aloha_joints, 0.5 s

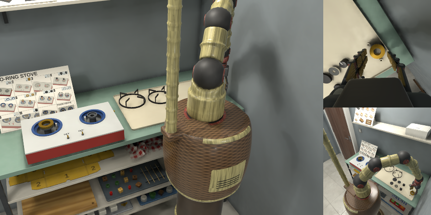R joints 40 41 31 78 1 29 -5, 503 -391 64, 0 1 -100, -58 -82 0, 68. Torso joints 408. Base. Camera -943 639 1079, 76 -34 -55, -40 -92 1
[0.694, 0.721, 0.544, 1.369, 0.009, 0.510, -0.085, 0.52, 0.408, 0.000, 0.000, 0.000]

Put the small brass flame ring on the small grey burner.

[0.695, 0.768, 0.556, 1.342, 0.009, 0.476, -0.087, 0.52, 0.408, 0.000, 0.000, 0.000]
